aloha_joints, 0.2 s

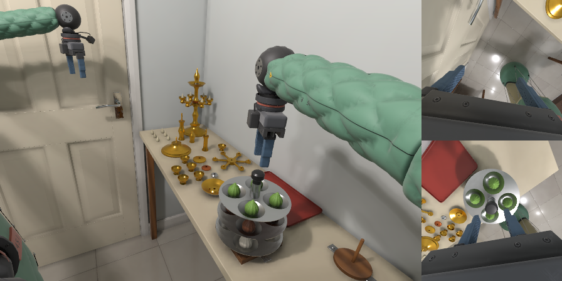R joints 137 57 -114 116 -61 95 99, 622 -295 268, 0 0 -100, -70 -71 0, 50. L joints 13 116 11 111 124 -102 24, 512 558 358, 0 0 -100, 0 -100 0, 110. Torso joints 494. Base. Camera 161 -530 521, 69 60 -40, 68 -73 6
[0.231, 2.032, 0.191, 1.929, 2.159, -1.783, 0.415, 1.00, 2.394, 1.001, -1.990, 2.019, -1.072, 1.655, 1.726, 0.46, 0.494, 0.000, 0.000, 0.000]

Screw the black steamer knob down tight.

[0.230, 2.033, 0.192, 1.928, 2.159, -1.782, 0.414, 1.00, 2.420, 0.977, -1.950, 1.962, -1.026, 1.718, 1.714, 0.46, 0.494, 0.000, 0.000, 0.000]
